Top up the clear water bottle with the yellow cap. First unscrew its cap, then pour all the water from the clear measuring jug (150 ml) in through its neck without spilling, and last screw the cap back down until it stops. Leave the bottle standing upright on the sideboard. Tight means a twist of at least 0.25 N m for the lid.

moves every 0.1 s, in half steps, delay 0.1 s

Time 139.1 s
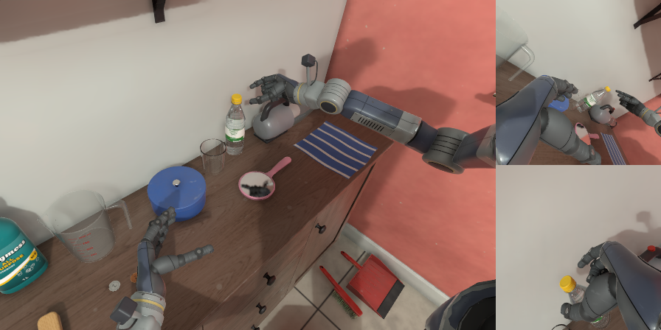C545 R518612437409542503503500600044t515507624i515587625m506544574r490540566l479539560e633609376 L479629330570500572572500430096t515512623i521395624m504394625r488393622l472395602e529630236

R580454469e569494479
R573456470e563490480
R562462474e555488482
R549472479e542488486
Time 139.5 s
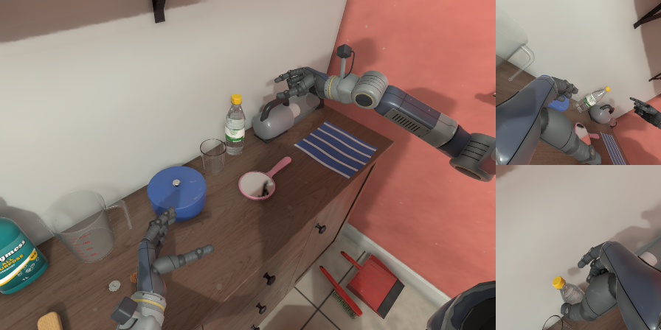C545 R534602431409542503503500600044t515507624i515587625m506544574r490540566l479539560e647608371 L479629330570500572572500430096t515512623i521395624m504394625r488393622l472395602e529630236

R531482486e528490491
R518490491
hold
hold
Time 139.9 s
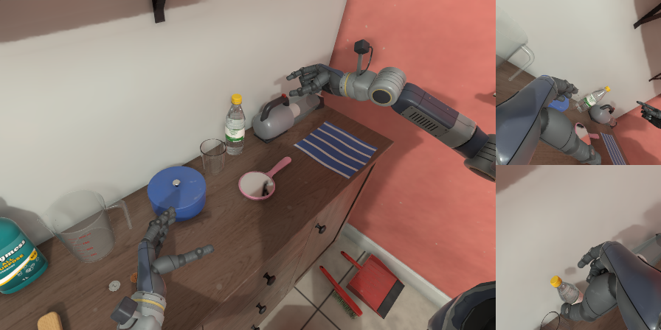C545 R539600429409542502502500600044t515507624i515587625m506544574r490540566l479539560e651607370 L479629331570500572572500430096t515512623i521395624m504394625r488393622l472395602e529630236

hold
hold
hold
hold
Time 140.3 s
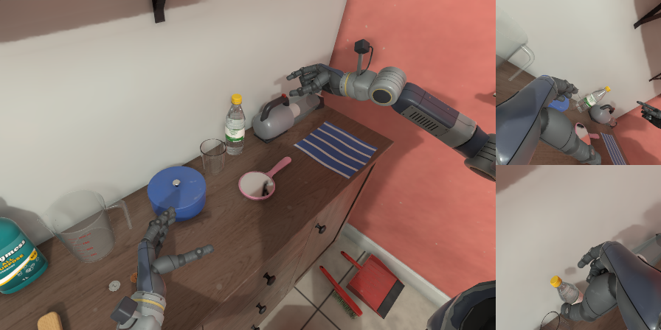C545 R539600429409542502502500600044t515507624i515587625m506544574r490540566l479539560e651607370 L479629330570500572572500430096t515512623i521395624m504394625r488393622l472395602e529630236

hold
hold
hold
hold
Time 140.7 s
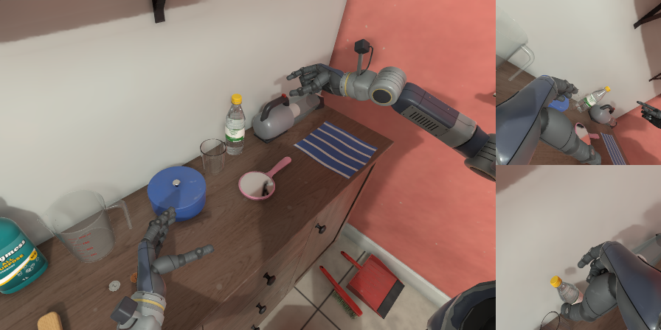C545 R539600429409542502502500600044t515507624i515587625m506544574r490540566l479539560e651607370 L479629331570500572572500430096t515512623i521395624m504394625r488393622l472395602e529630236

hold
hold
hold
hold
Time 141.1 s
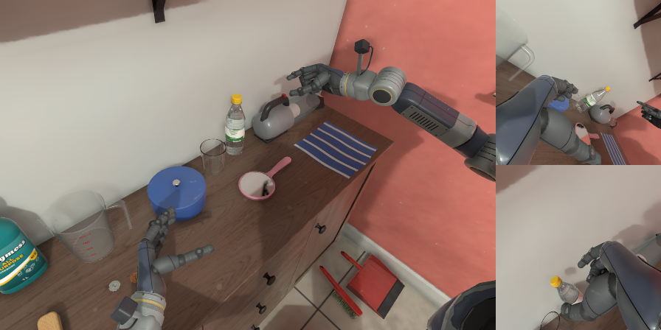C545 R539600429409542502502500600044t515507624i515587625m506544574r490540566l479539560e651607370 L479629331570500572572500430096t515512623i521395624m504394625r488393622l472395602e529630236

hold
hold
hold
hold
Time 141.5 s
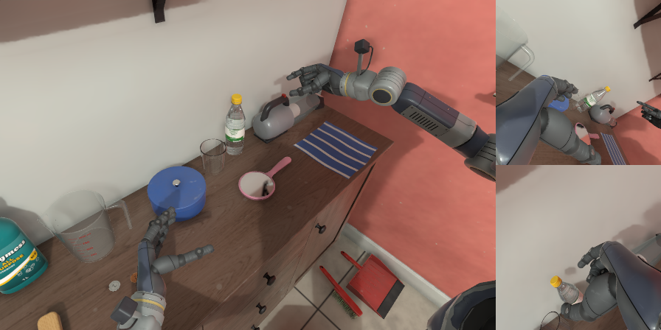C545 R539600429409542502502500600044t515507624i515587625m506544574r490540566l479539560e651607370 L479629331570500572572500430096t515512623i521395624m504394625r488393622l472395602e529630236

hold
hold
hold
hold
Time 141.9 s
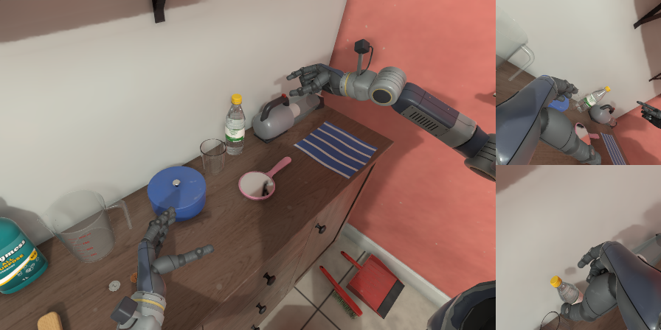C545 R539600429409542502502500600044t515507624i515587625m506544574r490540566l479539560e651607370 L479629331570500572572500430096t515512623i521395624m504394625r488393622l472395602e529630236

done
